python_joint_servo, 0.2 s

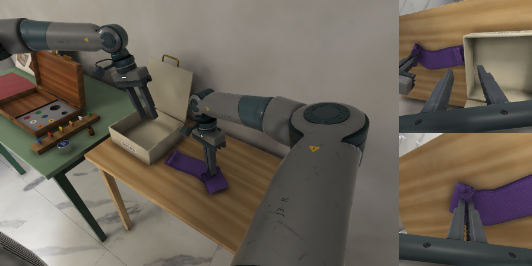R joints 99 5 -113 84 -77 88 -83, 586 -23 851, -10 -30 -95, 35 88 -32, 5. L joints 104 59 -96 113 -74 74 -120, 560 251 982, 8 -34 -94, -10 93 -34, 50. Torso joints 638. Base. Camera 193 -191 1405, 64 38 -67, 57 -82 8
right.servo_j([1.732, 0.087, -1.967, 1.470, -1.342, 1.534, -1.457])
right.gripper.move(0.005)
left.servo_j([1.811, 1.029, -1.680, 1.980, -1.284, 1.286, -2.101])
left.gripper.move(0.050)
torso.move(0.638)
base.move(0.000, 0.000, 0.000)

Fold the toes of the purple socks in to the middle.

right.servo_j([1.669, -0.064, -2.006, 1.281, -1.358, 1.607, -1.596])
right.gripper.move(0.000)
left.servo_j([1.811, 1.029, -1.680, 1.981, -1.284, 1.285, -2.100])
